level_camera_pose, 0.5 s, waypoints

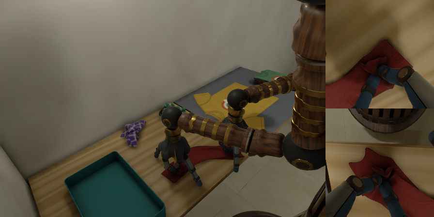R 263 755 721, 0 100 0, -100 0 5, 0, tips 0 -8 180, 118 0 176, 0 11 180, -117 0 176. L -2 755 626, 0 100 0, -68 0 -73, 0, tips 0 9 180, 129 0 171, 0 -10 181, -117 0 176. Base. Camera 778, -4 57 82, 100 8 0
R566689430500600500400500505000t500500500i500500500m500500500r500500500 L500689407500600500432500427000t500500500i500500500m500500500r500500500 B500500500

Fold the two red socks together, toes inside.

R569689430500600500400500505043t500478499i528500482m500520499r471500482 L497689404500600500432500427043t500521499i517500487m499479499r472500482
